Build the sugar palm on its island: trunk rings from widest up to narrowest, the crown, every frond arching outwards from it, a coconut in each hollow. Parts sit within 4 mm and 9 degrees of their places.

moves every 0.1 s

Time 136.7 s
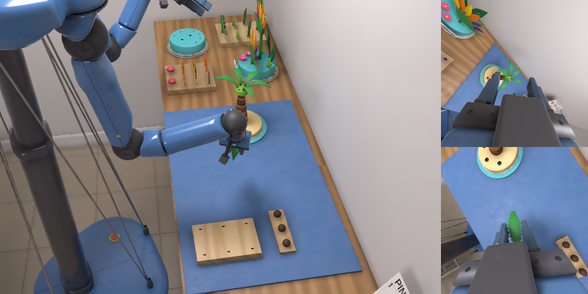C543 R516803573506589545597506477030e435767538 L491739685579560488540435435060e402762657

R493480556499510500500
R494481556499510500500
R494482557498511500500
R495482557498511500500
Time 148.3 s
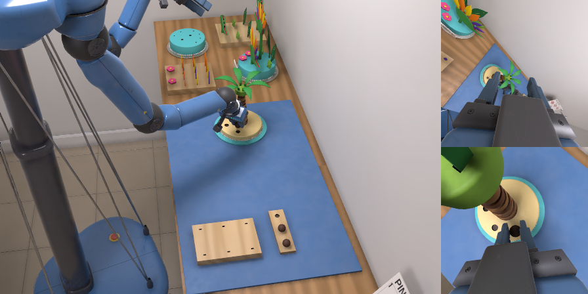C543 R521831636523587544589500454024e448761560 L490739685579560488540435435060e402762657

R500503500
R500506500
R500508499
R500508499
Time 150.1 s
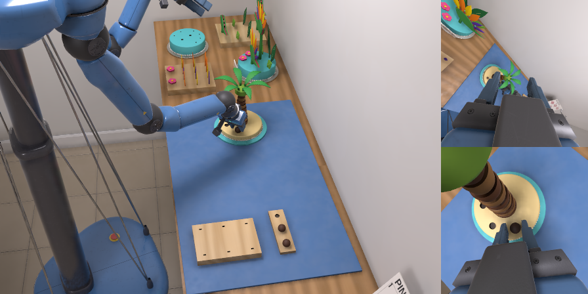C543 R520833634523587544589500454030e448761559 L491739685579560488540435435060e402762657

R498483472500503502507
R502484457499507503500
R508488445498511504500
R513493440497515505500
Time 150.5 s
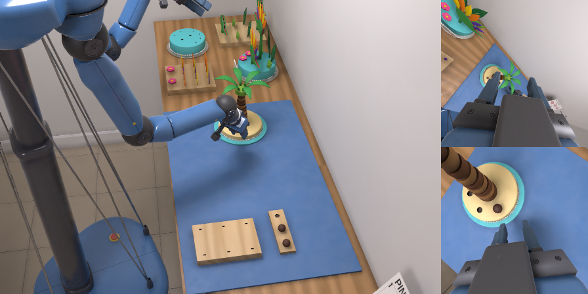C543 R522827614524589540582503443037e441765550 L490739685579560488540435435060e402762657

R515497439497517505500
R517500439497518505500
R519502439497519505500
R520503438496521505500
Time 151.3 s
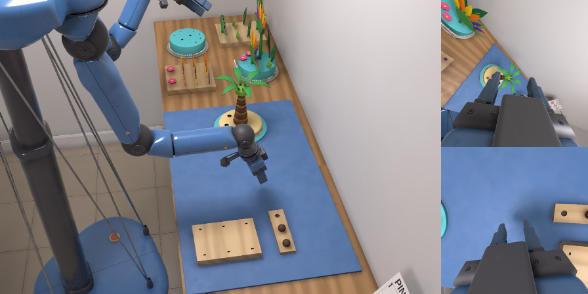C543 R538829563529594517537505407037e442766540 L490739685579560488540435435060e402762657

R521504439497521501500
R521505439497521500500
R521504439497520500500
R520503439498519499500
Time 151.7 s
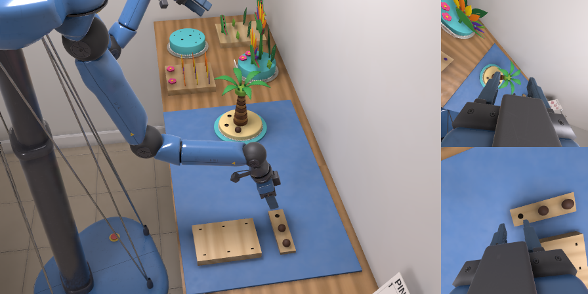C543 R548831534532595503504502400037e449764536 L491739685579560488540435435060e402762657

R520502440498517498500
R519502441498514499500
R517500445498512499500
R513499457499507499500
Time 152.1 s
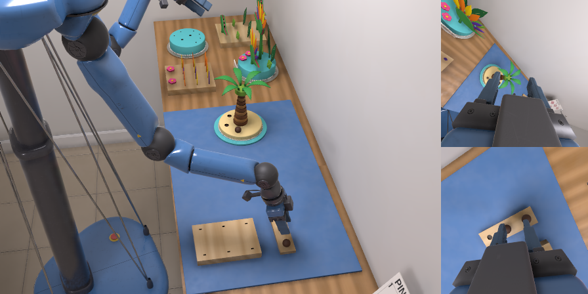C543 R556831509533594495483500401037e459760529 L491739685579560488540435435060e402762657

R508499471
R505499485
R502499495
hold
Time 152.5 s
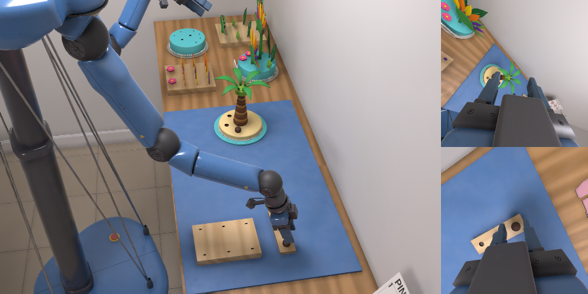C543 R558831503533594495483500401037e463757526 L491739685579560488540435435060e402762657

hold
R500500500
hold
R500501500
R500504500
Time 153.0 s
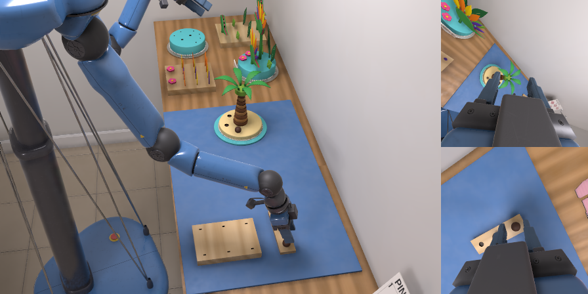C543 R558832503533594494483500401037e463757526 L491739685579560488540435435060e402762657

R500508500
R500512500500501500500
R500515500
R500515500
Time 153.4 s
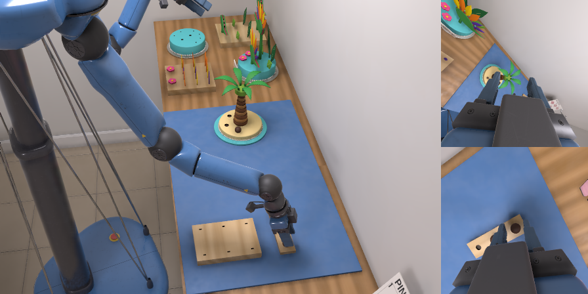C543 R558837503533594494482500402037e465756525 L490739685579560488540435435060e402762657

R500514500500500499496
R500511500
R499507500
R500503500500500500496
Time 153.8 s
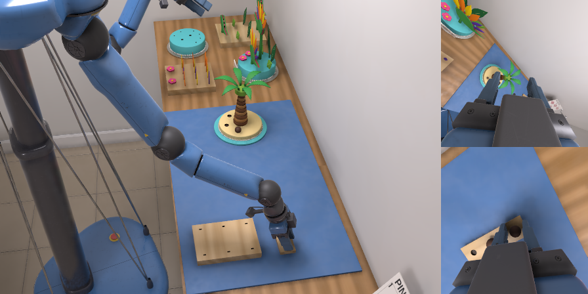C543 R558842503534594494482500402033e466755525 L491739685579560488540435435060e402762657

hold
R500499500500500500496
hold
R500500500500500500496
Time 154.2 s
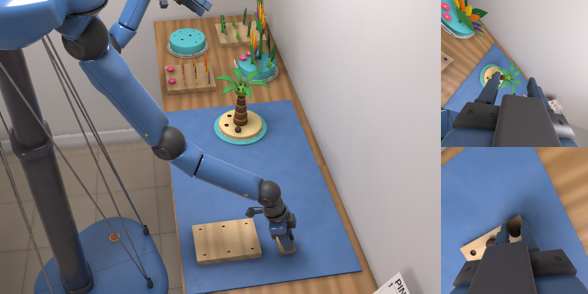C543 R558842503534594494482500402027e467755525 L491739685579560488540435435060e402762657

hold
R500500500500500500496
hold
R500498500
R500492500
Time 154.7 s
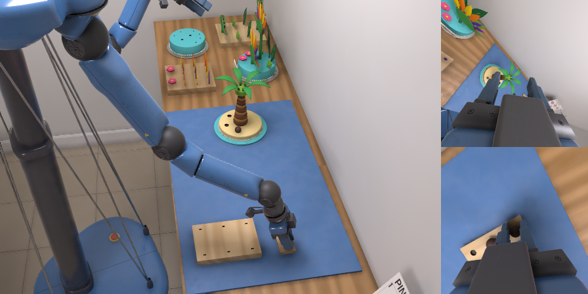C543 R558842503534594494482500402024e467755525 L491739685579560488540435435060e402762657

R499486503
R497479515500498500500
R495475530501496500500
R492477545502493499500
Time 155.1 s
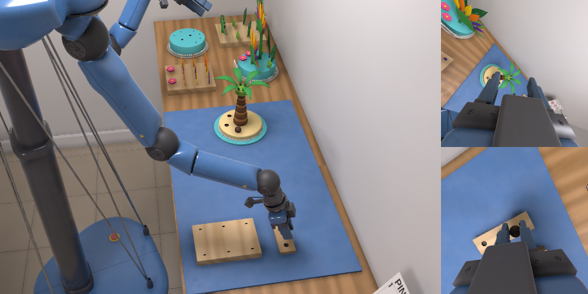C543 R557833510534594496485501401024e461759528 L491739684579560488540435435060e402762657

R489483556502490498500
R486488561503488498500
R484492561504487498500
R483495561504486497500
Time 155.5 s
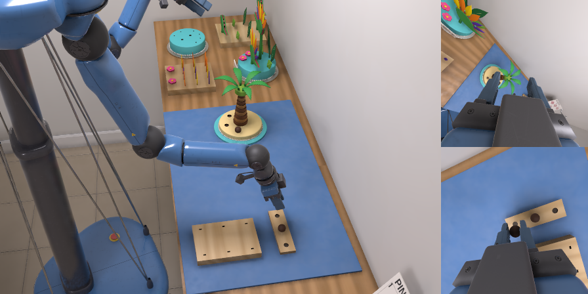C543 R551827535537593505502505400024e450764535 L491739685579560488540435435060e402762657

R482497561504485496500
R481498561503485495500
R480498561503485495500
R479498560504485495500
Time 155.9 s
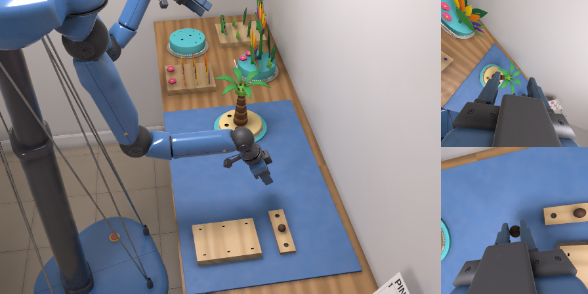C543 R542826562541590518524508403024e440766540 L491739685579560488540435435060e402762657

R478499560504485494500
R477500559503485493500
R476501558503485493500
R476501558503485493500
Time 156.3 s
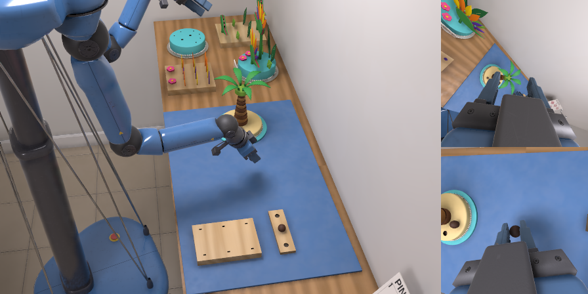C543 R532826588543585531546508412024e432768541 L491739685579560488540435435060e402762657

R475501559503486492500
R475502558503487492500
R474503557503488493500
R475503557503489493500
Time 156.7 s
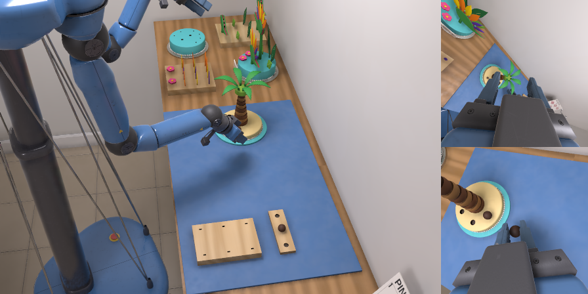C543 R523827610546579541562506421024e429768543 L491739685579560488540435435060e402762657

R475504558502490493500
R477505557502492493500
R482506554502493495500
R491506542501496497500
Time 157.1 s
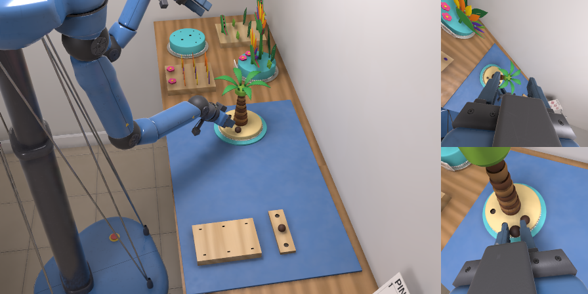C543 R511829638547572551573501431024e432767550 L490739685579560488540435435060e402762657

R499505528
R502504514
R502501505
hold
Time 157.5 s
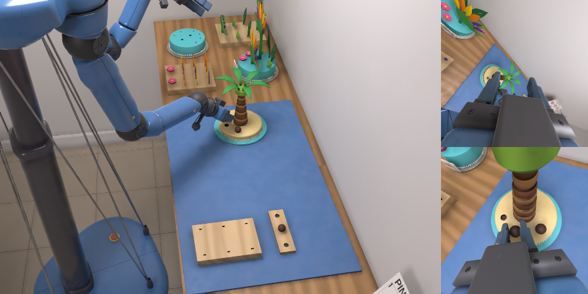C543 R511831646547572551573500432024e435765556 L491739685579560488540435435060e402762657

hold
hold
hold
R500503500
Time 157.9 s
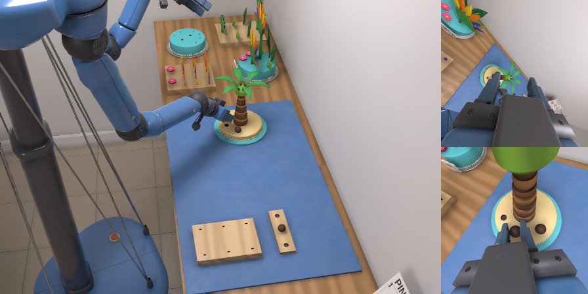C543 R511831646547572551573500432024e435765556 L490739685579560488540435435060e402762657

R500506499
R499508499
R499508499
R499508499
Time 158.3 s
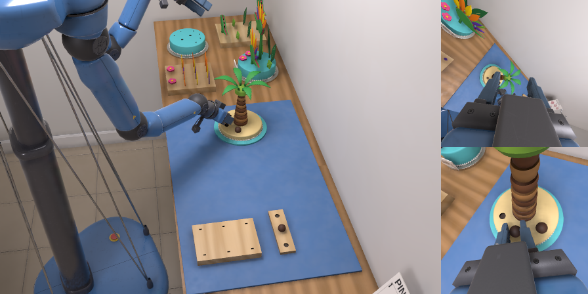C543 R511834645547572551573500432024e436765556 L491739685579560488540435435060e402762657

R500507500
R500506500
R500504500500500500510
R500502500500500500506
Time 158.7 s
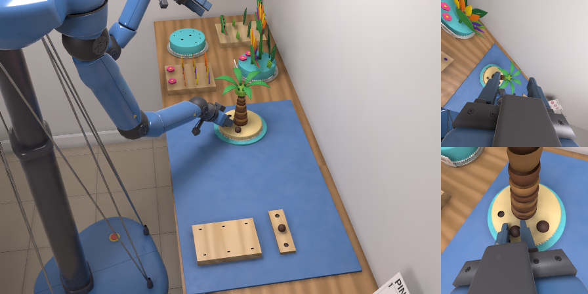C543 R511837645547572551573500432024e437765557 L491739685579560488540435435060e402762657

hold
hold
hold
hold
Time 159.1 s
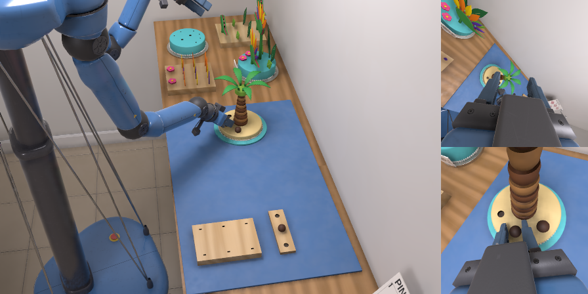C543 R511837645547572551573500432030e437765557 L490739685579560488540435435060e402762657

R500499500
hold
hold
hold
R497494497
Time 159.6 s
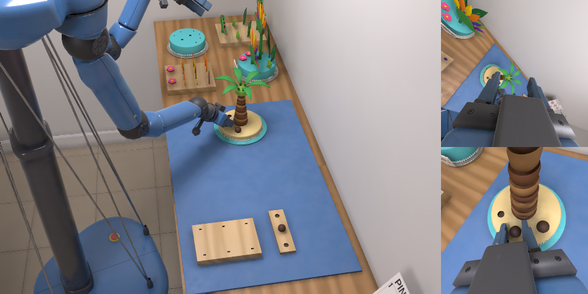C543 R511837645547572551573500432030e437765557 L490739685579560488540435435060e402762657

R494489492
R492486483500501501500
R495484474500503503507
R507486461499506505500
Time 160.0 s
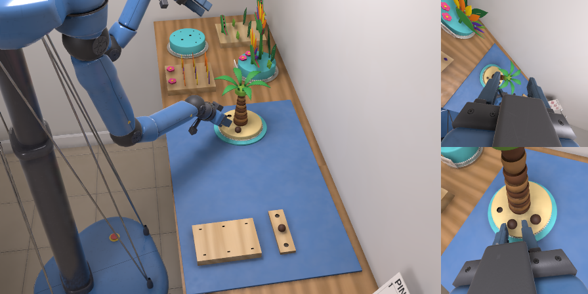C543 R508831638547573550572502431030e431767550 L491739685579560488540435435060e402762657

R520490450499510508500
R527495445499514510500
R530499445499517511500
R531501445498519511500
